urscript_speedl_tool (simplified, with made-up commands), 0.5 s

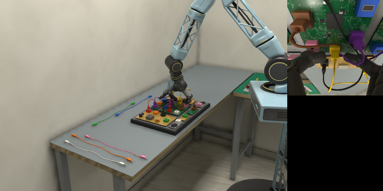R 206 684 1678, 18 93 31, -81 -4 59, 37, tips 0 -31 158, 30 124 158, 0 29 160, -30 125 157. Base. Camera 739, -1 36 93, 100 3 0

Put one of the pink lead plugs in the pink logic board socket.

speedl(in_tool([0.001, 0.003, -0.112, 0.02, 0.24, 0.00]), a=5)
rq_move(199)
set_thumb([0.000, 0.000, 0.000])
set_index([0.000, 0.002, -0.003])
set_middle([0.000, 0.000, 0.000])
set_ring([0.000, 0.000, 0.000])
set_base([0.000, 0.000, 0.000])
